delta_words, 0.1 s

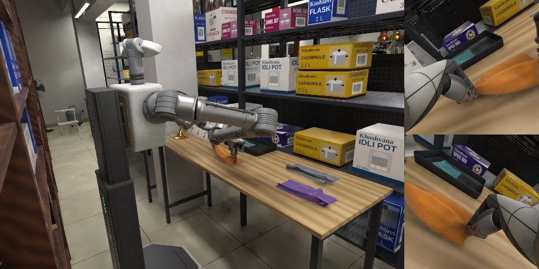R 160 543 1390, -6 99 9, 84 0 54, 0, tips 17 40 136, 18 56 136, 7 48 69, -11 46 61. L 49 526 1564, 6 99 -9, -84 0 -54, 0, tips 17 -42 135, 18 -57 136, 7 -48 68, -11 -47 60. Base. Camera 597, -2 28 96, 100 6 0

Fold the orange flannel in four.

R right 0 tipaway 0 open 11t498488499i498517500m500501508r500497508 L tipaway 0 open 1t503478491i504521491m500500500 B500500500
